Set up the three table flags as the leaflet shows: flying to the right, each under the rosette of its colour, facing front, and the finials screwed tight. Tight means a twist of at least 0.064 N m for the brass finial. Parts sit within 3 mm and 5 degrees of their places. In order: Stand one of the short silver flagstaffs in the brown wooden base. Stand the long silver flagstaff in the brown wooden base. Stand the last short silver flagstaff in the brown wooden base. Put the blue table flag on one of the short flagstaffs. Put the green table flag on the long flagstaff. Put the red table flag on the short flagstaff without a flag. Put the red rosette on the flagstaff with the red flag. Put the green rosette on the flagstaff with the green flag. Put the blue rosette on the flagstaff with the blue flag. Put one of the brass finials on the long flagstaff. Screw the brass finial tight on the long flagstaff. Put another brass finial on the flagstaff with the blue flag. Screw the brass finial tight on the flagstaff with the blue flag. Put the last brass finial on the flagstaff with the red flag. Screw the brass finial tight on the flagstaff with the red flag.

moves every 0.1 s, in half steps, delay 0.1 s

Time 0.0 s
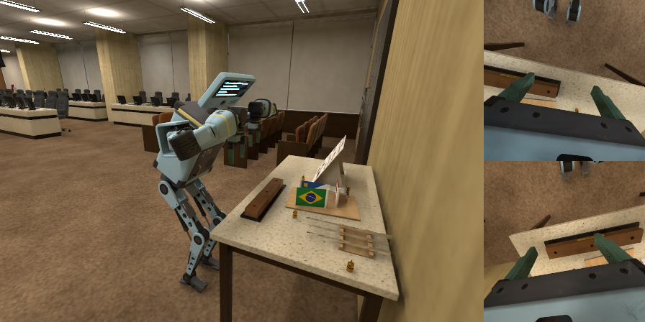C518 R495593515499600500542500591110e448560459 L521590589500600500541500591110e551547659

hold
L508502506
L518504516
L538508534
L561512555
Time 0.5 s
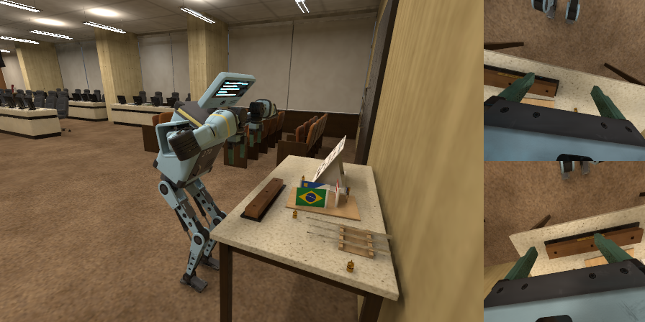C518 R495593515499600500542500591110e448560459 L525591593500600500541500591110e551549664

L577514569
L583516575
L583516575e475528588
L587516575
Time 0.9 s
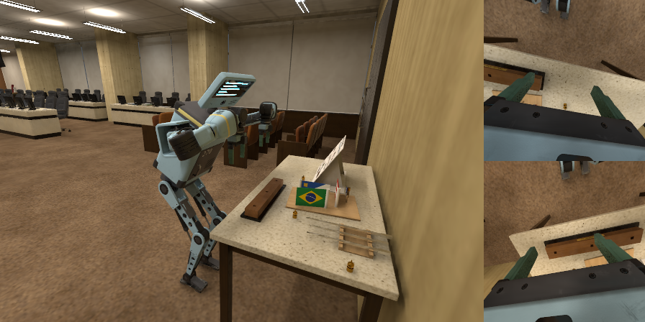C518 R495593515499600500542500591110e448561459 L542595609499600500541500591110e547556684

L585516575500502498500
L587518577
L585516575
L579514569
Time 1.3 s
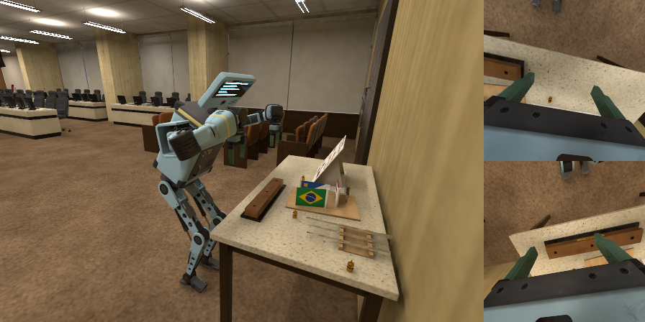C518 R495593515499600500542500591110e448561459 L560598626499600500542501591110e540563698

L563512555
L544508539e486502518
L524504520
hold
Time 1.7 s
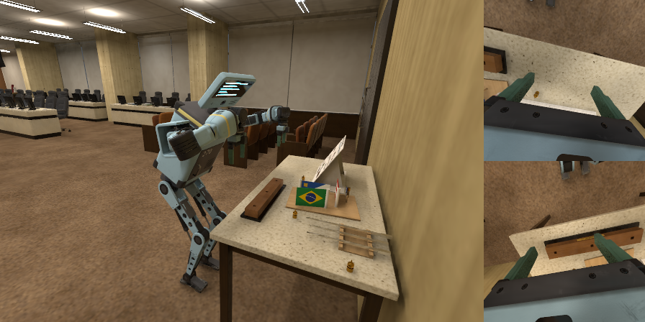C518 R495593515499600500542500591110e448561459 L570600635500600500542500591110e537564702

L502500500
hold
hold
R500492500 L500492498
R500476500 L500476498500500498500
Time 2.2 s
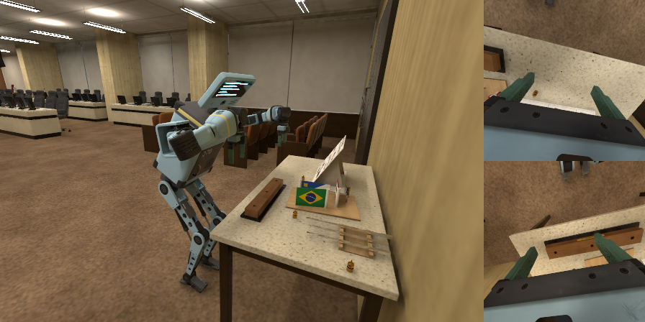C518 R495593515499600500542500591110e448561459 L570600636500600500542500591110e537564702

R500468500500500498500 L498468500
L498480500
hold
hold
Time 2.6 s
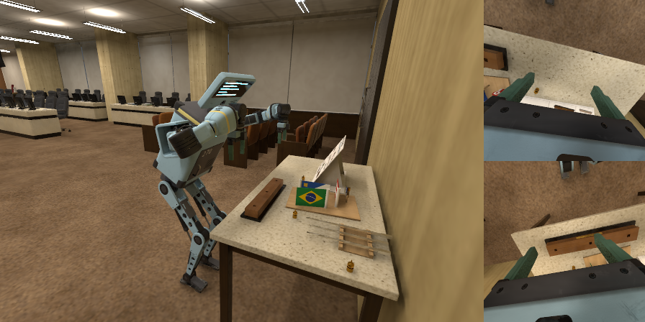C518 R495588515500600500542500591110e448558460 L570595635501600500542500591110e538562701

R500502500
hold
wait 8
B502501500
B510504500
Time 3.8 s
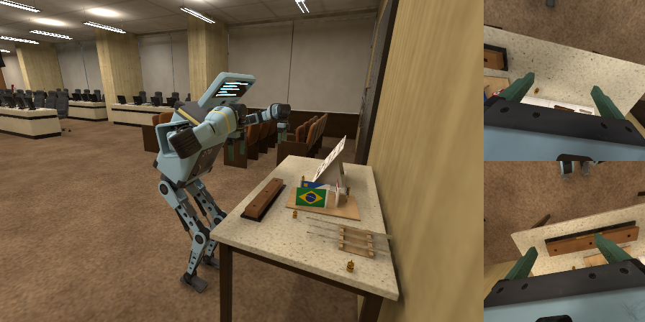C518 R495589515500600500542500591110e448559460 L570596635501600500542500591110e538562701

B522509499
B536514499
B547518498
B553521498
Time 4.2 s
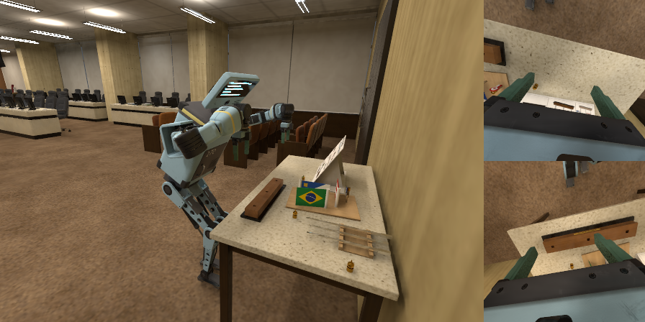C518 R503588515501600500543500590110e457559459 L579595635501600500542500591110e547562701

B556523498
B555522499
B552520499
B545518498
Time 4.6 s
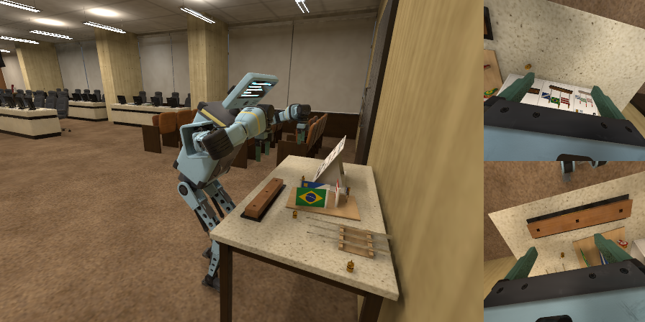C518 R529589513500600500543500590110e482559458 L605596633501600500543500590110e573562699

B535514498
B523509499
hold
hold
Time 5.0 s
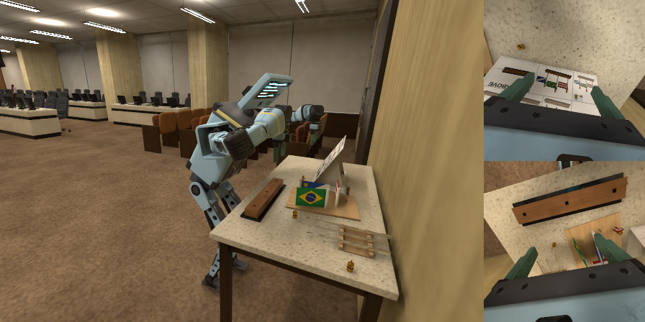C518 R547589512500600500543500590110e499559456 L623596631500600500543500590110e591562697

hold
hold
hold
hold
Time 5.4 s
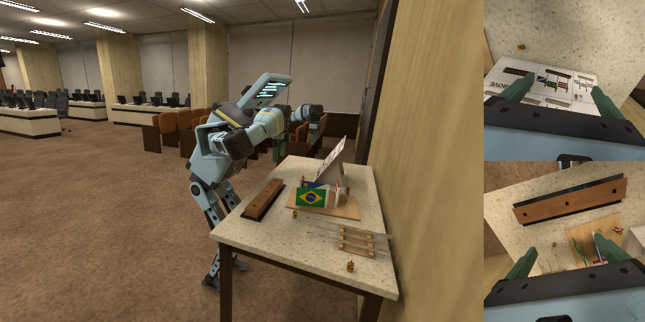C518 R545588512500600500543500590110e498559456 L622595631501600500543500590110e591562697

hold
hold
R506506492502508502500e496492502
R514512480504520506488e488490498
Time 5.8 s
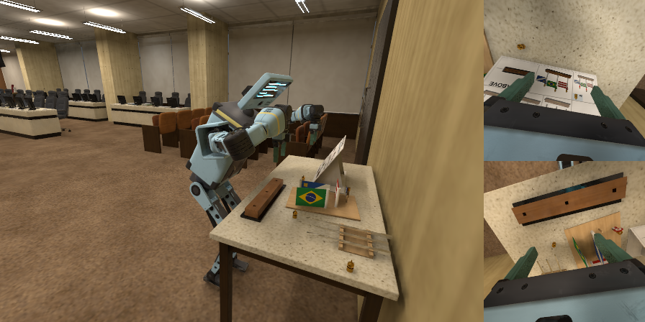C518 R546589511500600500544500590110e498558456 L622595631501600500543500590110e591563697

R522520464506538510500e488500496
R531528452510552512483e492512496
R539536442514562512500e492524494
R543536441514566512490e490524492
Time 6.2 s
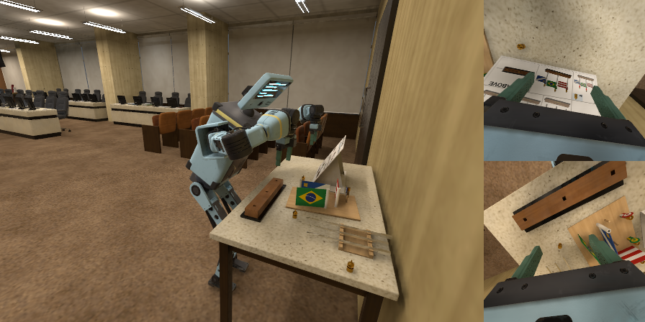C518 R552594503493599508570499572089e496560455 L623595631501600500543500590110e591562697

R545536441516566510500e490522494
R547534443518566508490e494522496
R547536441518566506500e492522496
R549536441518566502491e492520496
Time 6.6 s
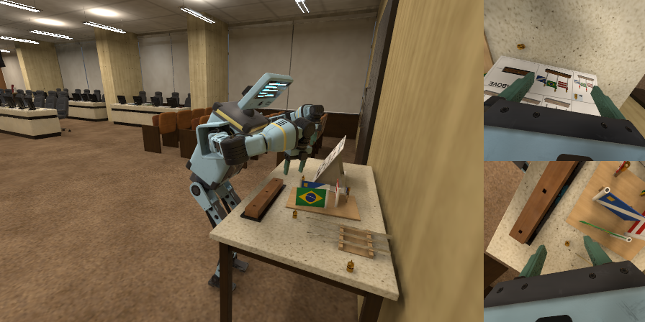C518 R562601491493597524596500529069e494565454 L623595631501600500543500590110e591562697

R549536441520566500500
R551534441520566498490
R553532441520566494500
R553534439518568492490
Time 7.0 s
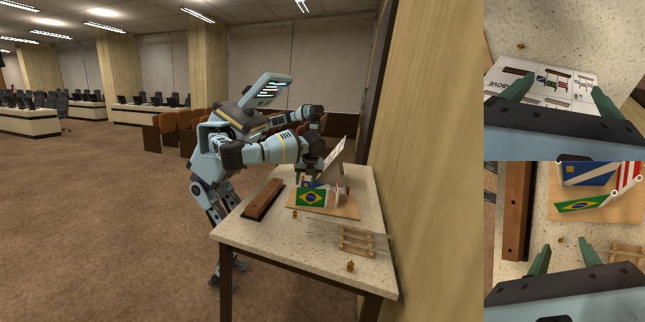C518 R573609478508592538598500480050e493570453 L623595631501600500543500590110e591562697

R553534439518566490500
R555532437516566488500
R557532435514568486500
R557532433514566482500e486514496
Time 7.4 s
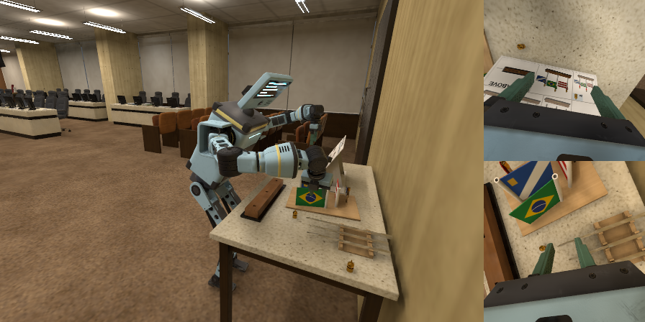C518 R585617464533586540576501435040e490576453 L623595631501600500543500590110e591562697

R555532433512566480500e488514496
R555530431508566480503
R555530429506566480500
R553532429504566480495
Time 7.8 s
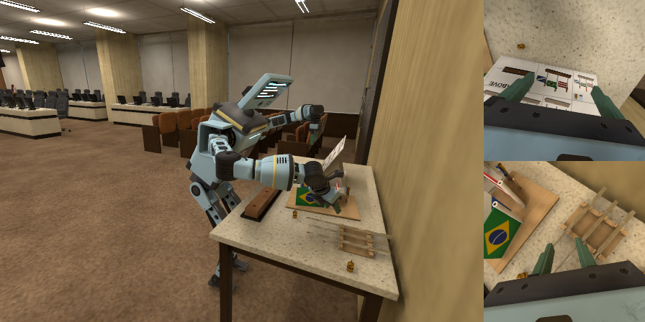C518 R595623451557578526541500409043e489578452 L623595631501600500543500590110e591563697

R551530429502566478500
R547528431500562478500
R543526439498556482500
R539522444496552482500
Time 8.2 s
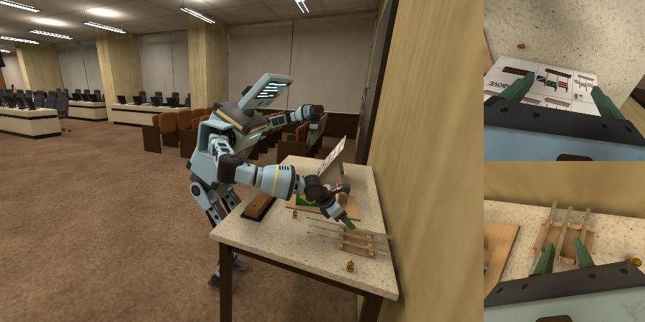C518 R606631433574567492488501401038e493582454 L623595631501600500543500590110e591563697

R535516452494544484500
R524514464494534488500
R516506480496522492500
R508502492
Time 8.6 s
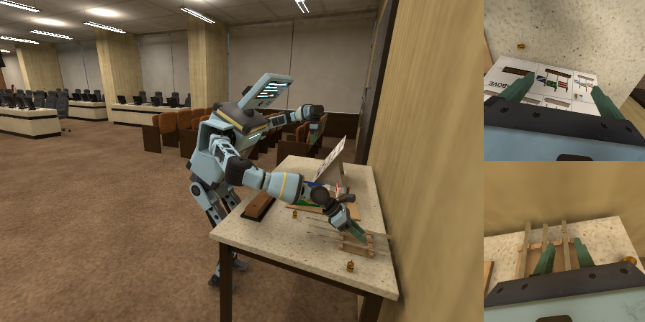C518 R612635423574559468460500408038e499586456 L623596631501600500543500590110e591563697

hold
hold
hold
hold
R500520510500498502503
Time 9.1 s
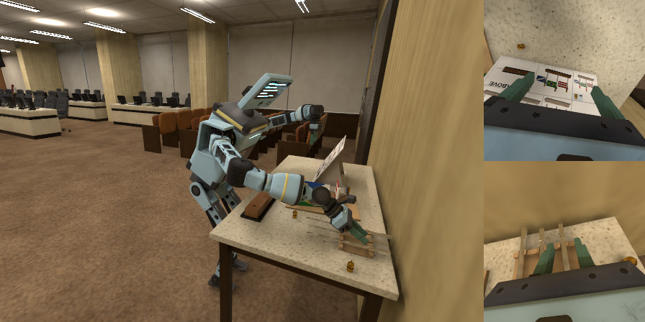C518 R613635423574558466458500409038e499586457 L623595631501600500543500590110e591563697

R500538516500498502494
R500546512500500500494
R500540502500500498494e508514506
R500534500500500500494
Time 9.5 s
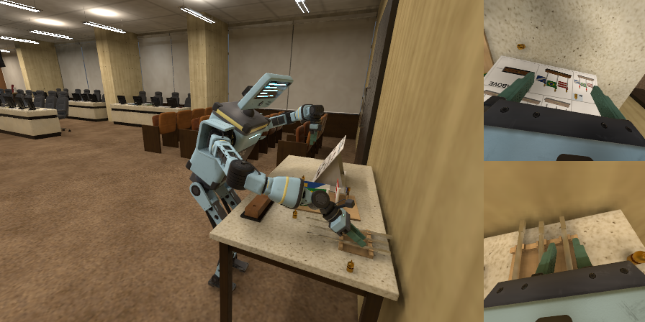C518 R613641425573559466458500409035e500589457 L623596631501600500543500590110e591563697

R502524500500500500496
R500514502
hold
hold
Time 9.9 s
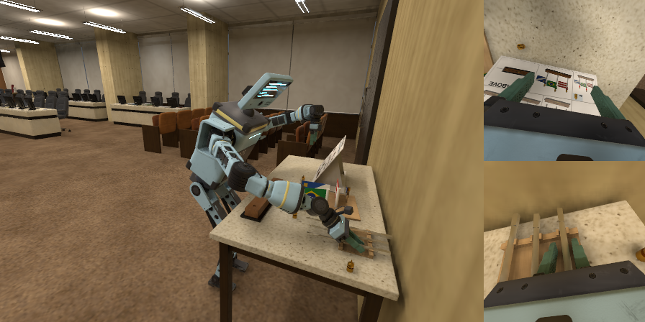C518 R613647425574559466459500409029e501591459 L623596631501600500543500590110e591562697

R500500500
R500500500500500500494
hold
R500500500500500500494
